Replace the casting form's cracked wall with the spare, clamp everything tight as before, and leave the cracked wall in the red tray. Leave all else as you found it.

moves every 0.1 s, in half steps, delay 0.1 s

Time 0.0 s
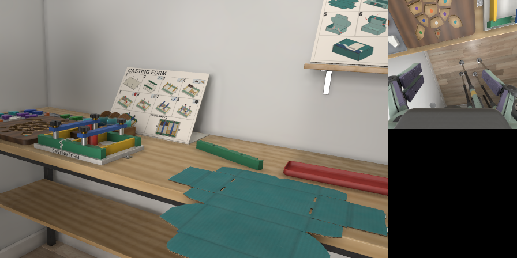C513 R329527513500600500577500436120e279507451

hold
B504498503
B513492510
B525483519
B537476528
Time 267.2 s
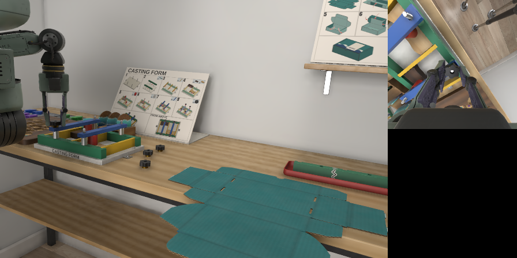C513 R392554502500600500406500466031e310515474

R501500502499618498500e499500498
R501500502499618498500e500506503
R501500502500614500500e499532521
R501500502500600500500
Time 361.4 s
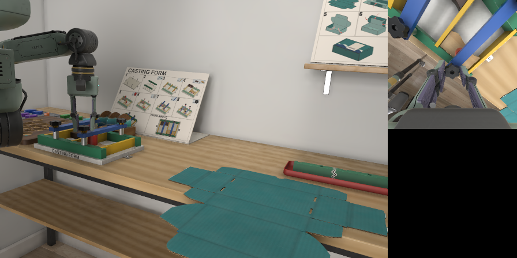C513 R420553488500600500600500501032e334516501

R500500500500622500500e498494497
R499500498500620500500e500500500
R500500500500622500500e501506504
R498500501500622500500e501508504
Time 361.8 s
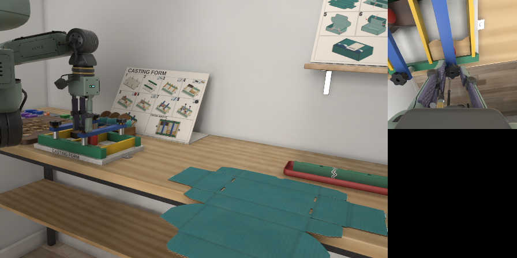C513 R420553488500600500564500423031e334515501

R498500501500622500500e499498498
R498500501500622500500e498496497
R498500501500620500500e499498498
R498500501500622500500e498502501
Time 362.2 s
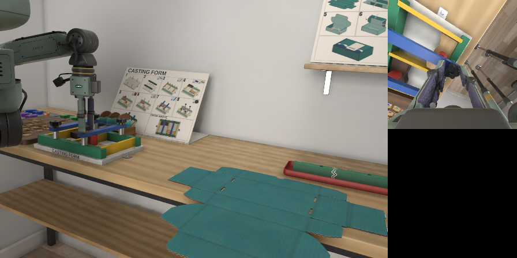C513 R420553488500600500481500402031e334515501

R498500501500624500500e498502501
R500500503500622500500e497502500
R500500503500620500500e496496495
R500500503500620500500e496496495
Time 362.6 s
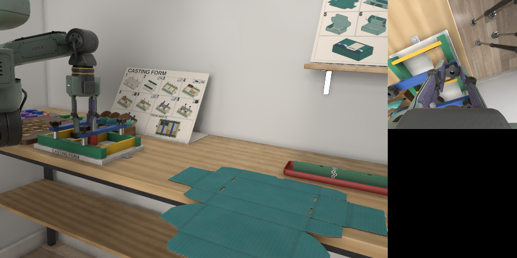C513 R420553488500600500412500453031e334515501

R500500503500622500500e497500500
R500500503500622500500e500504503
R501500502499622498500e502506503
R501500502499620498500e500508503
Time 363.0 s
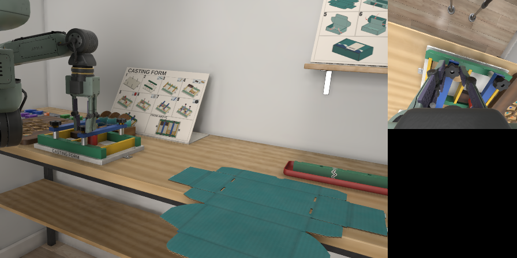C513 R420553488500600500408500539031e334516501

R501500502499622498500e501510504
R501500502499620498500e515538523
R501500502499614498500e526562538
R501500502499572498500
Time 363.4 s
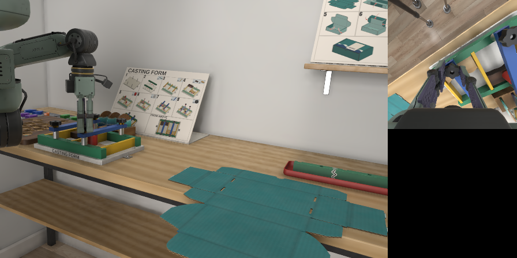C513 R420554488500600500472500596031e336522506

hold
hold
R502500499499500498500
R502500499500500500511
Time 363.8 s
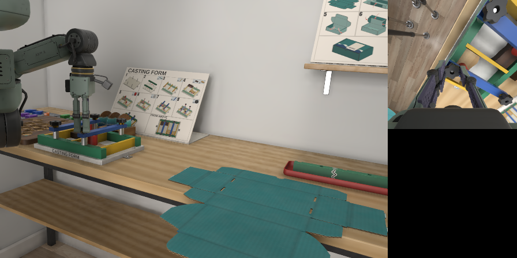C513 R420554488500600500493500600031e338525507

R502500499499494498500
R500500500499480498500
R502500499500442500500e479460476
R502500499500402500500e470432457
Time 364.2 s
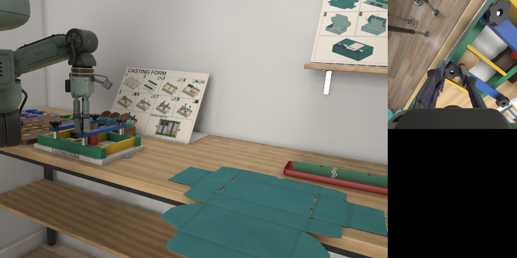C513 R420554488500600500474500597034e336521505

R500498500500382500500e469420446
R498498501499378498500e472422441
R500500500499380498500e482446456
R500500500500378500500e493482485
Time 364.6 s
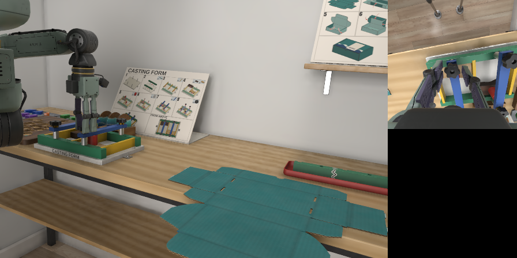C513 R420553488500600500409500542042e331506494

R500500500500380500500e500502500
R501500502500380500500e500500500
R500500500500380500500e500504503
R500500500500378500500e500504503
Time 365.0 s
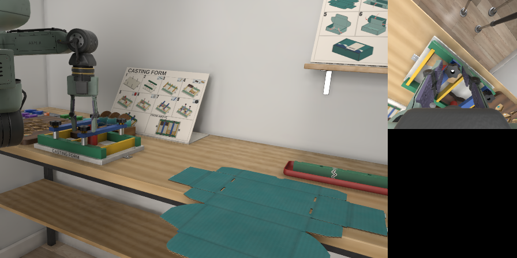C513 R420554488500600500405500468042e331506494

R500500500500376500500e499498498
R500500500500380500500e501502502
R500500500500380500500e502504503
R500500500500378500500e500498500
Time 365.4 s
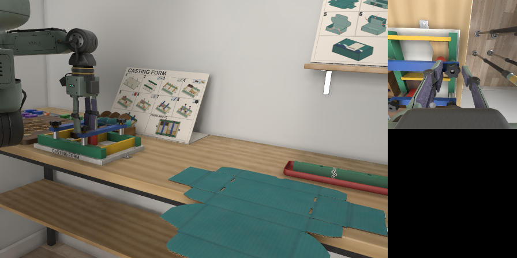C513 R420554488500600500466500406042e331506494

R500500500500376500500e498492494
R500500500498376501500e500500500
R500500500498380501500e500504503
R500500500500380500500e500500500
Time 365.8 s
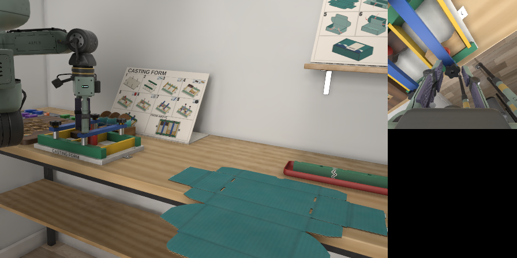C513 R420554488500600500561500421042e331506494

R500500500500378500500e498496497
R500500500500380500500e499498498
R500500500500378500500e501502502
R500500500500380500500e501504502
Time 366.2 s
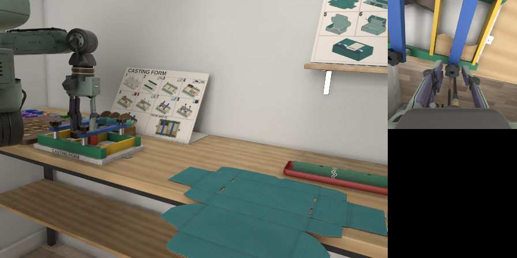C513 R420554488500600500599500486042e331505494

R500500500500378500500e500500500
R500500500500388500500e499494496
R500500500500426500500e499496496
R500500500500472500500
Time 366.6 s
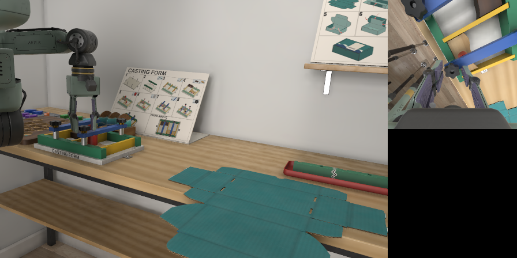C513 R420554488500600500575500566042e331505493

hold
hold
R500500500500506500460
R500500500500518500460
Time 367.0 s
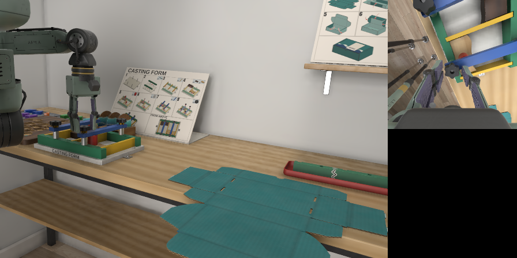C513 R420553488500600500574500567042e331505493

R500500500500558500460
R500500500500598500462
R500500500500616500500e517552539
R500500500500620500500e507516512
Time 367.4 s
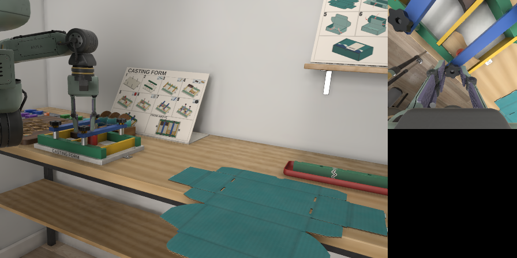C513 R420553488500600500597500522032e333513499

R500500500500620500500e500498500
R500500500500620500500e500500500
R500500500500622500500e501502502
R500500500500622500500e502506503
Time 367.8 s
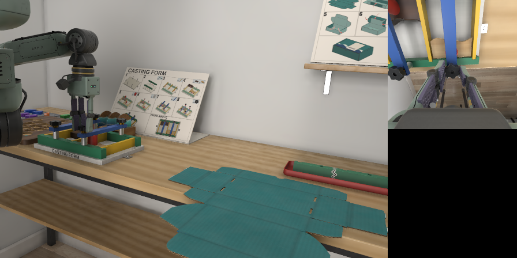C513 R420553488500600500580500440031e334515501

R500500500500624500500e499496498
R498500501500624500500e498496497
R498500501500624500500e500500500
R498500501500624500500e502506503
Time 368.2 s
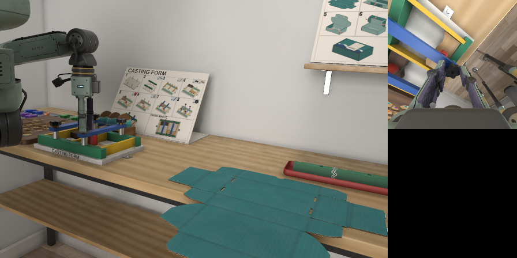C513 R420553488500600500491500400031e334515501

R498500501500620500500e501504502
R498500501500624500500e500502500
R500500503500620500500e500500500
R500500503500622500500e498496497
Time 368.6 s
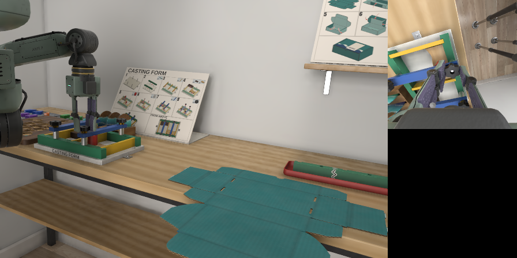C513 R420554488500600500417500444031e334516501

R500500503500622500500e495496496
R501500502500622500500e500498500
R501500502500620500500e500504503
R501500502500622500500e501508504
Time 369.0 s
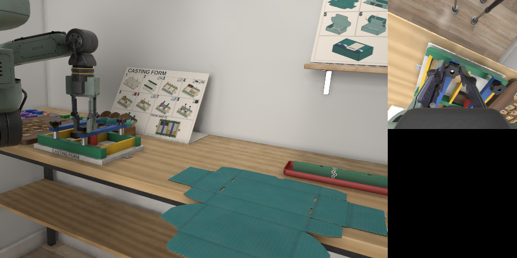C513 R420554488500600500404500529031e334516501

R501500502500622500500e496498498
R501500502500620500500e501506504
R501500502500622500500e515540526
R501500502500616500500e526564541
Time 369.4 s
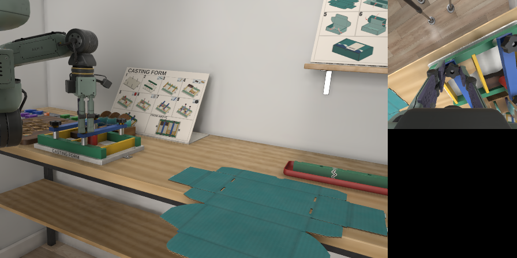C513 R420554488500600500453500588031e334516502

R501500502500572500500
hold
hold
hold
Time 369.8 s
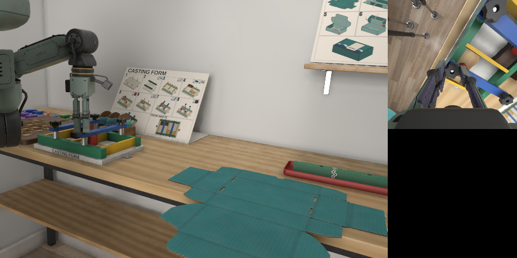C513 R420554488500600500494500600031e338525507

R500500500500494500510
R500500500500480500500
R500500500500442500500e479460476
R500500500500402500500e467434457
R500500500500382500500e470422447
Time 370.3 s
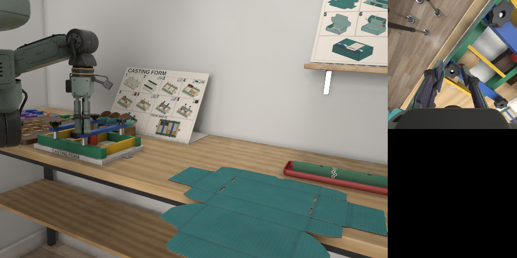C513 R420554488500600500475500597042e336522505

R500500500500378500500e474422442
R500500500499376498500e480444455
R500498500499380498500e491476479
R500500500500380500500e497500500
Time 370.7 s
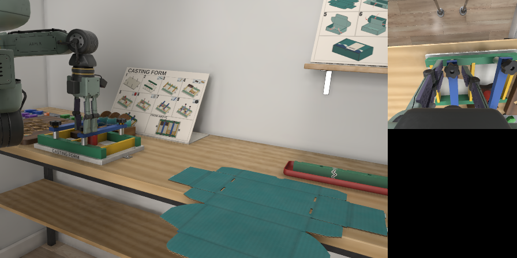C513 R420554488500600500409500542041e331506494

R500500500500376500500e504502502
R500500500500376500500e499500498
R500500500500378500500e501502502
R500500500500380500500e502502503
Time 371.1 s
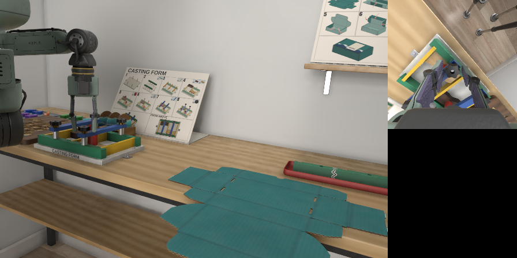C513 R420554488500600500410500456041e331506494

R500500500500380500500e502496499
R500500500500378500500e501502502
R500500500498376501500e501502502
R500500500498378501500e502498499
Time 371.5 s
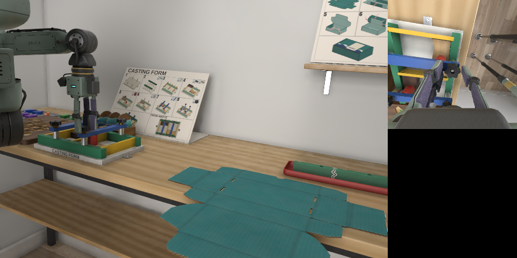C513 R420554488500600500488500401041e331506494

R500500500500378500500e499494496
R500500500500376500500e500500500
R500500500500378500500e501502502
R500500500500380500500e499500498
